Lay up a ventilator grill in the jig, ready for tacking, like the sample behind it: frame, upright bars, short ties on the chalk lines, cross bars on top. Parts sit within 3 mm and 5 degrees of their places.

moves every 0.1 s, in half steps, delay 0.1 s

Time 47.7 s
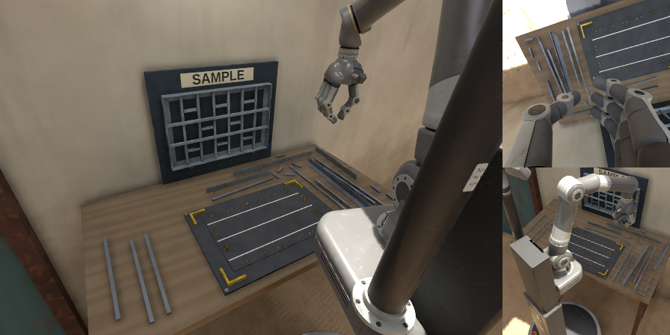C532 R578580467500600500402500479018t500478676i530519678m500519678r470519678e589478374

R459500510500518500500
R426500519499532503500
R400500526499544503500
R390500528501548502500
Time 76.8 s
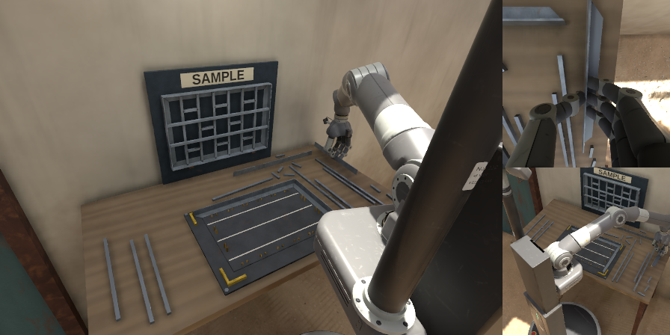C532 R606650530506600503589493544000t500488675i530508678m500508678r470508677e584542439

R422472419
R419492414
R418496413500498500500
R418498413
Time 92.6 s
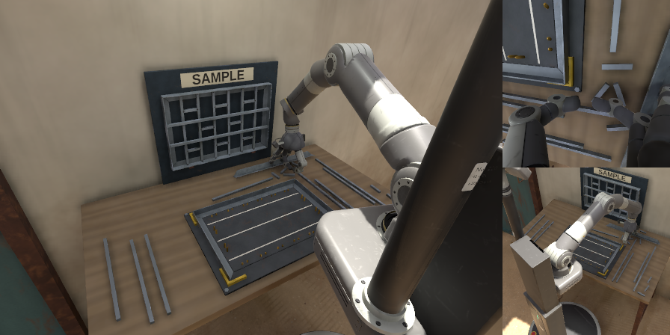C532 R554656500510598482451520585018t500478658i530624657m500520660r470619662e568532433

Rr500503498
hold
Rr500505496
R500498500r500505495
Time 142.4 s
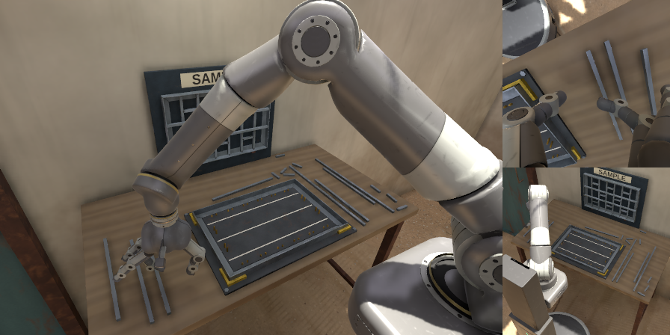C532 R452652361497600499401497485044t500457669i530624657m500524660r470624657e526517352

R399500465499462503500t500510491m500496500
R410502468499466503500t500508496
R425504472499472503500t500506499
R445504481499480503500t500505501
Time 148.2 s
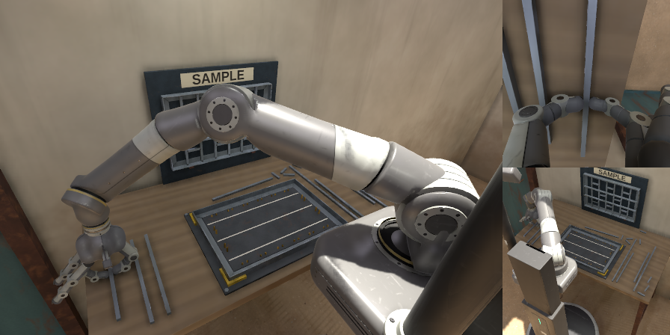C532 R411669370496600498414495449006t500484656i530624658m500513659r470622659e497546370

Rt500513493i500493506m500477485r500491507
Rt500513493i500492506m500478486r500491507
Ri500492506r500492506
Rt500513493i500492506r500492505
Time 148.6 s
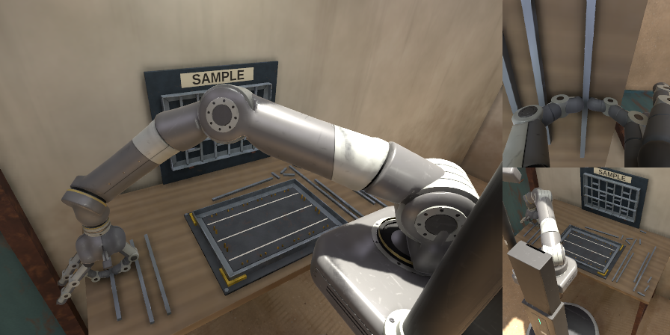C532 R411669370496600498414495449004t500484656i530614666m500511659r470613667e497546370

Ri500492505r500492505
Ri500492505r500493504
R502500499i500492505r500492504
R502484499i500492504
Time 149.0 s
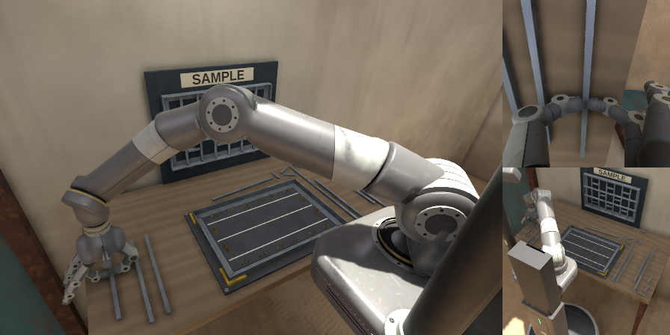C532 R411669370496600498414495449004t500484656i530605672m500511659r470604672e497546370

R506462501t500513493i500494503r500494503
R526432514r500494503
R553418527498500501500i500496502
R581438541
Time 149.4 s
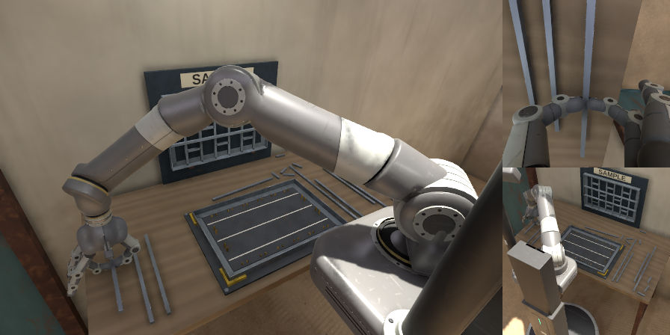C532 R417657373495600497414494449003t500485656i530599675m500511659r470597676e502533373

R599468550497500502500
R606490553
R607496555497502499500
R607498555497502499500
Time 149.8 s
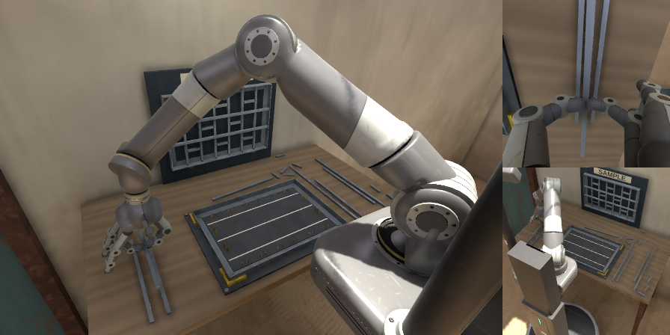C532 R439653384493600496414492449003t500485656i530596676m500511659r470596676e517517382

R607498555497500499500
R607498555497500499500
R606498553498500501500
R606498553498500501500
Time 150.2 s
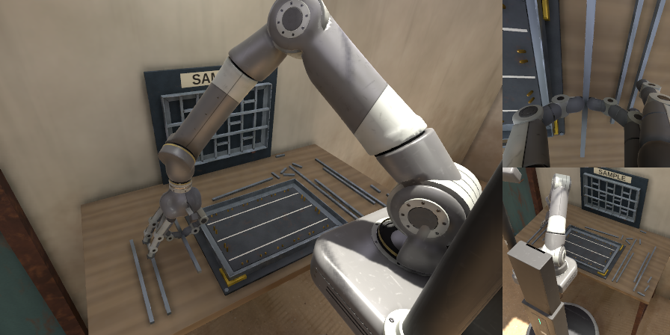C532 R463653396492599494414490450003t500485656i530596676m500511659r470596676e531508391

R606500553497500499500
R606500553496500500500
R606500553
R606498553498502501500
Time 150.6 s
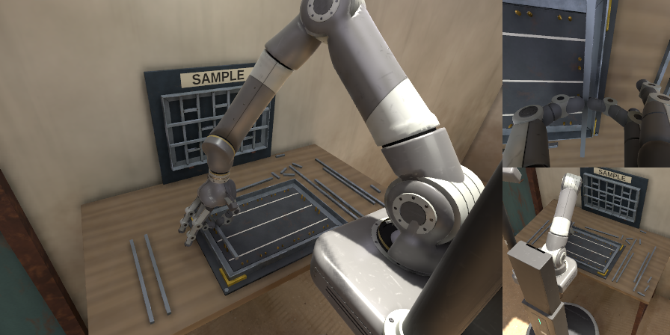C532 R487653408490599492414488450003t500485656i530596676m500511659r470596676e548503398

R606498553498502501500
R606498553498500501500
R606500553497500499500
R606500553497500499500
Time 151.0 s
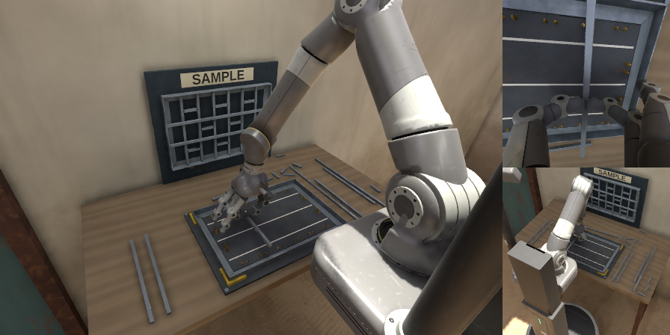C532 R510653420489599491414486450003t500485656i530596676m500511659r470596676e566501404

R606498553498500501500
R606498553497502502500
R604502550
R592506547498500501500
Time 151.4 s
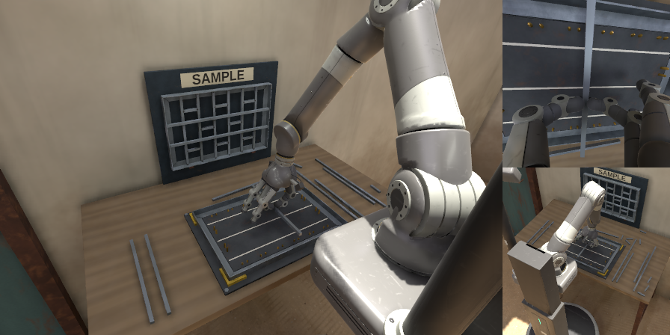C532 R534653431487599489414483451003t500485656i530596676m500511659r470596676e585501408

R577510538
R552514526
R529516515
R512510507
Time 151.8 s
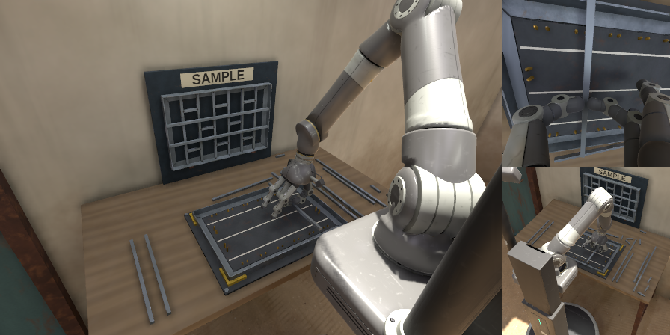C532 R546656438487598488415482451003t500485656i530596676m500511659r470595676e594504411

hold
R500498500
hold
hold
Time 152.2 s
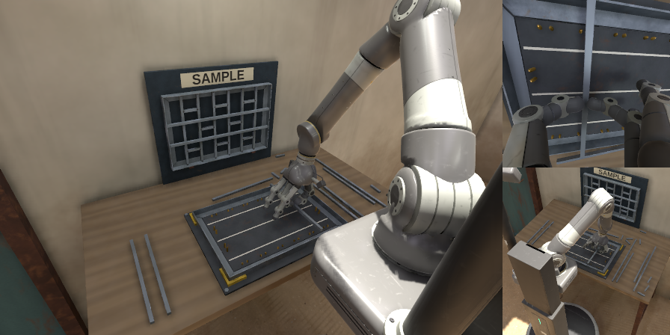C532 R547657438487598488415483451003t500485656i530596676m500511659r470595676e594505411

hold
R496504500
R494510502498502501500
R494512502
R498512501500500500500
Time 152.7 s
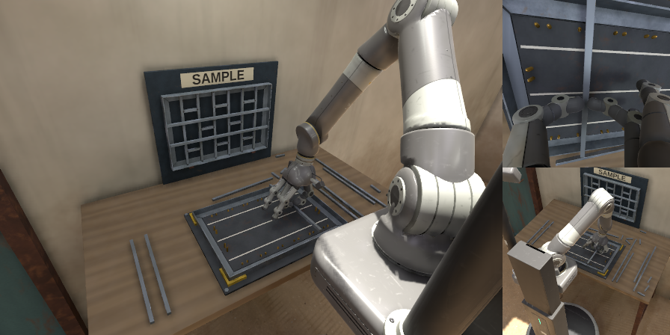C532 R546659438487598488414482452003t500485656i530596676m500511659r470595676e593506413

R499512503
R498512504
R499512503503500501500
R500514500504500502500
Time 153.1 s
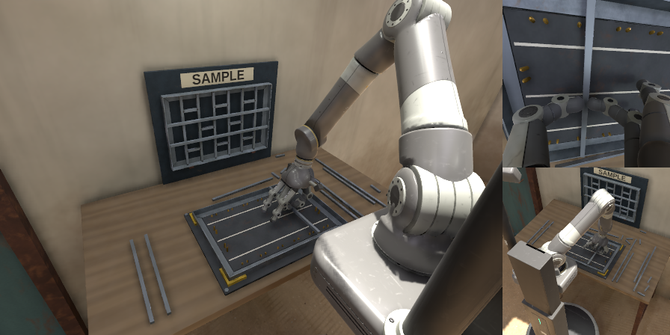C532 R545662439487598488414483452003t500485656i530596676m500511659r470595676e592508414

R501514497504500502500
R502514499504500502500
R500510500
R502506499
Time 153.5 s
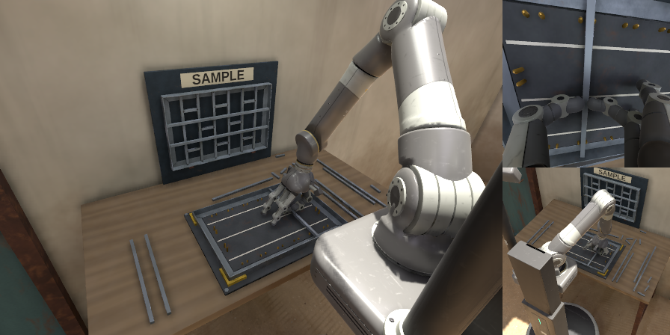C532 R546665439485598491415482451003t500485656i530596676m500511659r470595676e592510416

R499504498
R499502498
hold
hold
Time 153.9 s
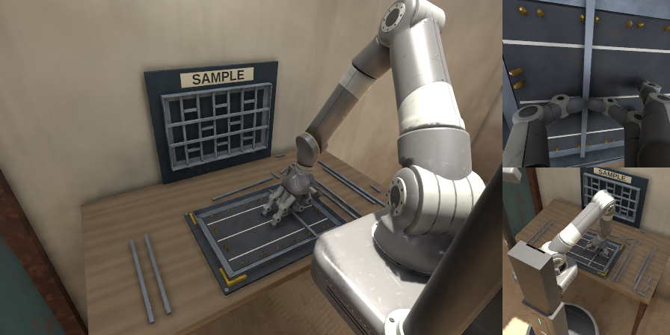C532 R546666439485598491415483451003t500485656i530596676m500511659r470595676e591510416

Rt500507496i500499500m500488494
Rt500501500i500501500m500499500
Rt500498500i500501500m500501500
Rt500497500m500502500
R500502500t500496500i500499500m500503499
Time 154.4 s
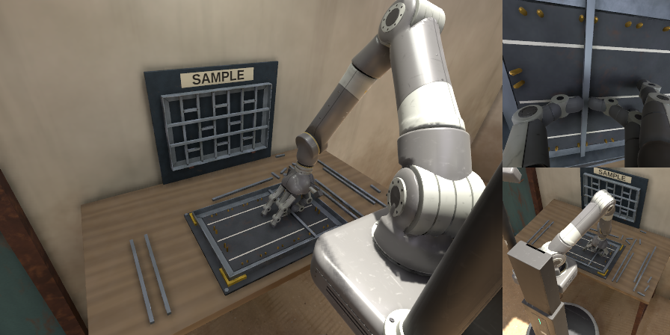C532 R545666439485598491415483451007t500483657i530597676m500513660r470595676e591510416

hold
Rt500497500
Rt500497501
Rt500497501
Rt500497501
hold
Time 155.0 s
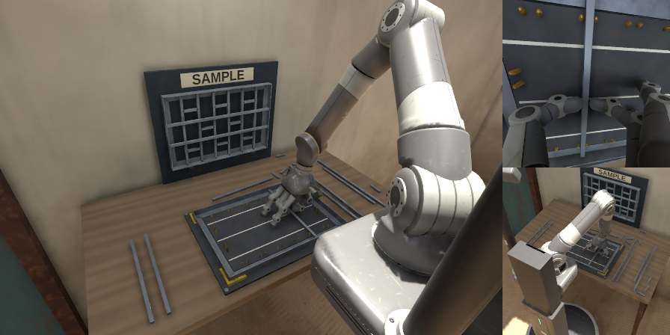C532 R545666439485598491415483451012t500480656i530596676m500516660r470595676e591510416

hold
R499484498t500495502i500513493m500503500r500513493
R491466494t500494503i500517491m500504500r500517491
R463458476502500496500t500499502i500517490r500517490
R431460456505500492500i500515489r500515489
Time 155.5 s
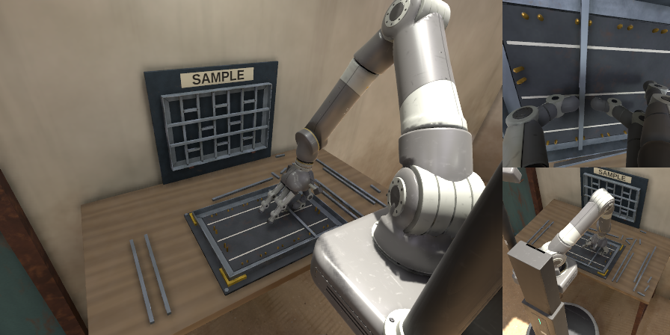C532 R542660436486599492414484451020t500476658i530611668m500519660r470610668e589505412

R411474448507500488500t500503500i500511492r500511491e411468465
R408488443507500488500i500510492r500511491e415486476
R411498443505500490500i500506495e415496479
R412500445505500490500e406498472
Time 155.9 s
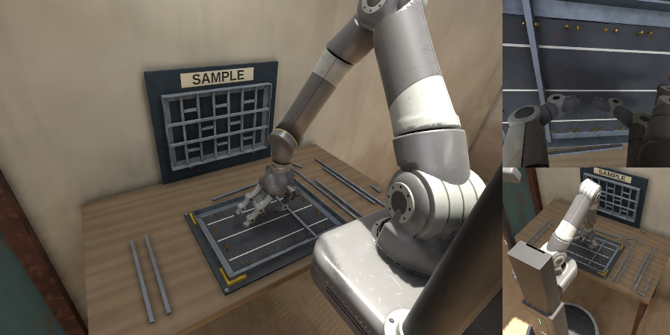C532 R523656424494600496413493451018t500478658i530623659m500519660r470623658e569501405

R408500445506500491500i500502498e402500463
R407498444506500491500e405504459
R408498443507500488500e409508459
R408500443507500488500
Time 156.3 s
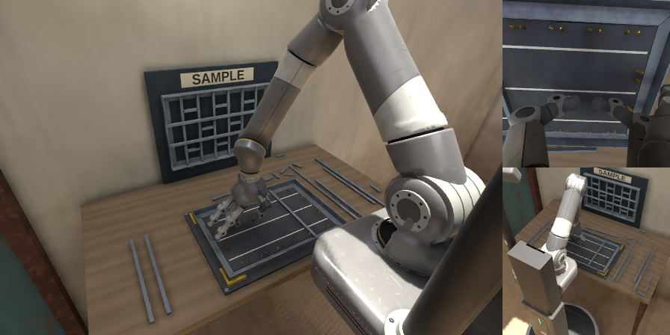C532 R502656412503600501413503451018t500478658i530625657m500520660r470624657e548502397

R407500441505500490500
R407500441505500490500
R408500443508500490500
R409500444508500490500
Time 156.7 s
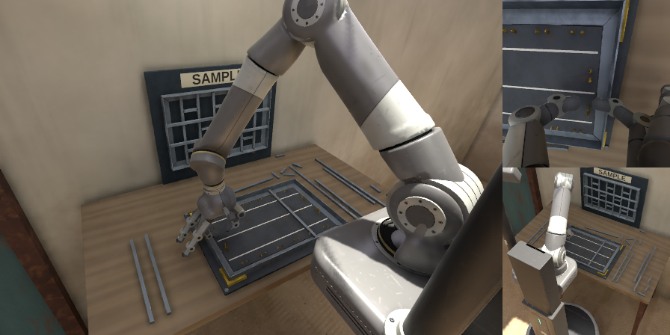C532 R481656399511599506413513452018t500478658i530625657m500520660r470624657e530507388

R417500449506498491500
R429500456505500492500
R449498469502500496500
R468498480501500497500
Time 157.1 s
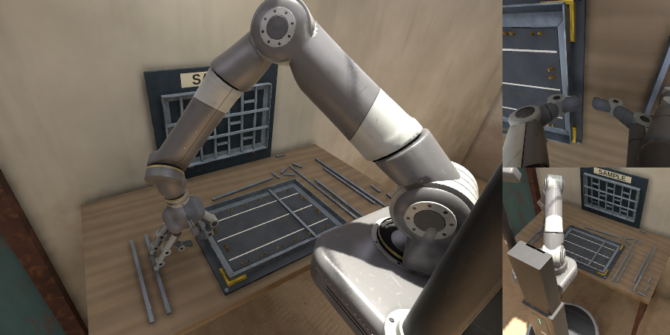C532 R466656389517598510415520452018t500478658i530625657m500520660r470624657e518514380

R487500491
hold
hold
hold
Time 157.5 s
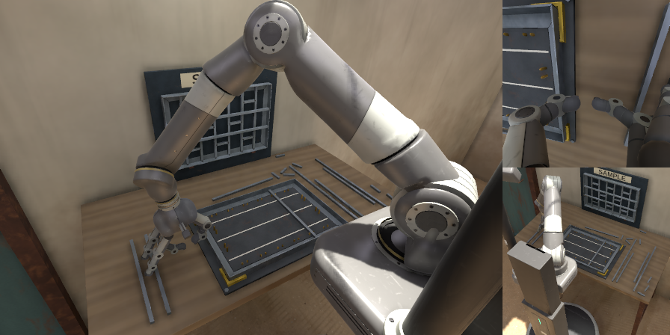C532 R464656388518598510415521452018t500478658i530625657m500520660r470624657e517515380

R500512500
R500526500501498502500
R500528500
R501520502
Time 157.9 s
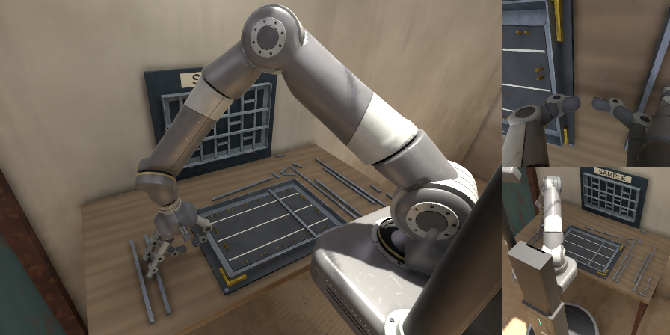C532 R464661388518598510415520451018t500478658i530625657m500520660r470624657e515517380

R504512502
R506506501500500500500
R508502505502500499500
R512498507501500497500
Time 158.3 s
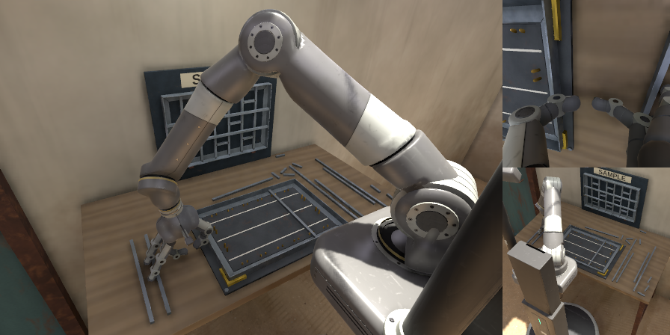C532 R465662389518598511415521452018t500478658i530625657m500520660r470625657e515518380

R518494510502500496500
R525492513503500493500
R521494510503500493500
R513494509
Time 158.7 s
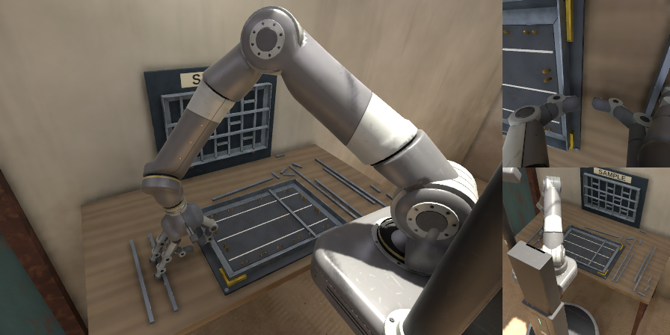C532 R469661391522597512416525452018t500478658i530625656m500520660r470625656e516517380

R505492504
R501486502i500499501r500499501
R499476498
R499472498
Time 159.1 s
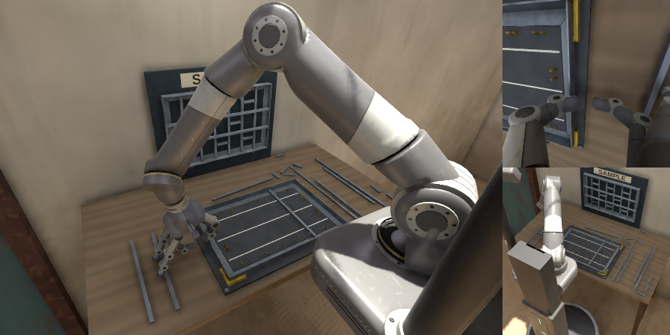C532 R470658391522597513416525452018t500478658i530625657m500520660r470625657e517514379

R500480500
hold
hold
hold
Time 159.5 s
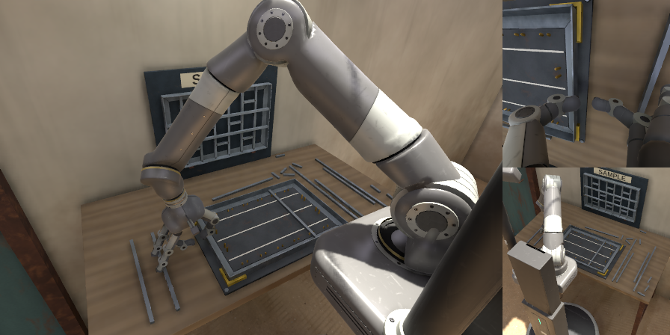C532 R470655391522597513416525452018t500478658i530625657m500520660r470625657e518513379

R485500491498500504500
R465500479493500512500
R438500464488500522500
R418502450485500529500
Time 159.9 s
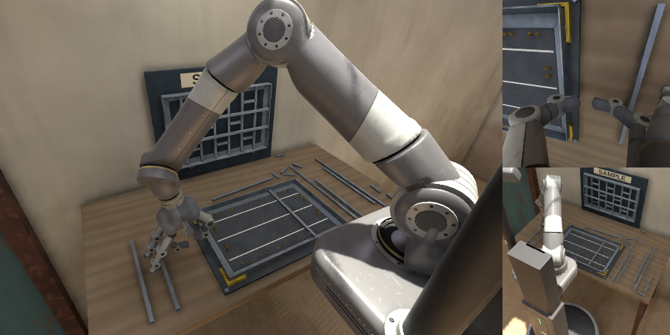C532 R462655387513599508414515451018t500478658i530624657m500520660r470624657e518513380

R418510450484500527500
R431520459486498523500
R456526476491500515500
R481524489495500510500
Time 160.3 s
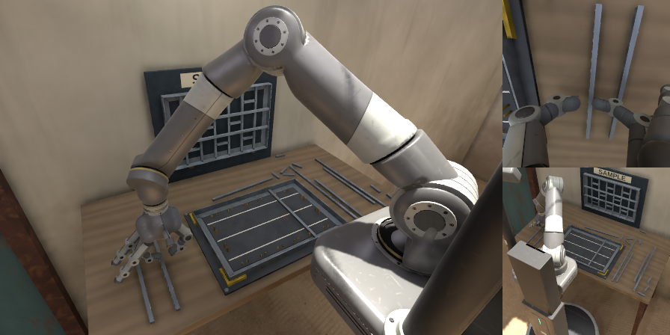C532 R447659378498600499413497450018t500478658i530624657m500520660r470624657e516518383

R493516497
hold
R500500500500500500500
hold
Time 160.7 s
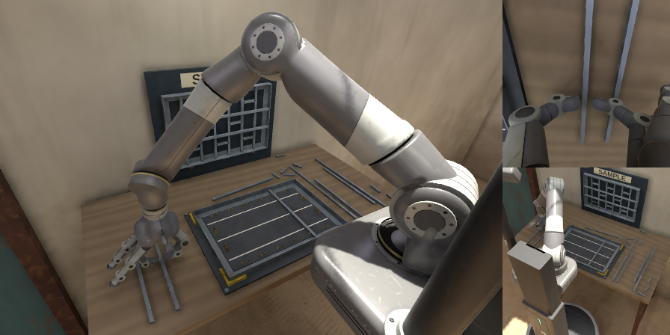C532 R446661377495600498414495450018t500478658i530624657m500520660r470624657e516520384

hold
R501516502
R501530502
R500532500
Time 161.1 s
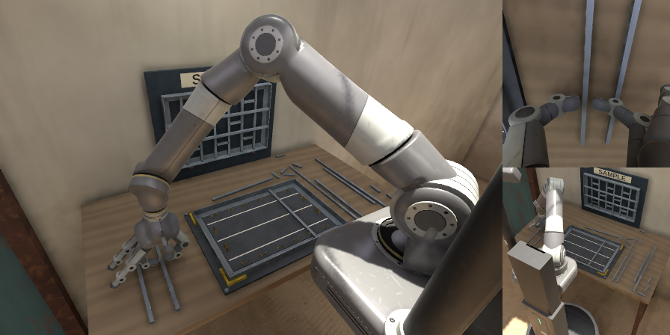C532 R446665377496600498414495450018t500478658i530624657m500520660r470624657e514522384

R500524500
R500518500
R500514500
hold
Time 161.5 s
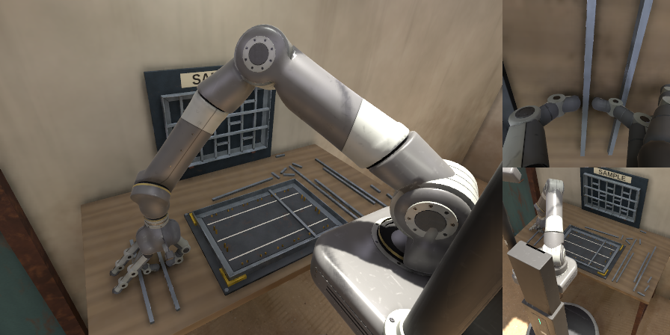C532 R446669378496600498413495450018t500479657i530624657m500520660r470624657e512525384

R500504500
Rt500499501
R500504500
Rt500503501m500496500
Rt500504501m500495500
hold
Rt500503501m500495500
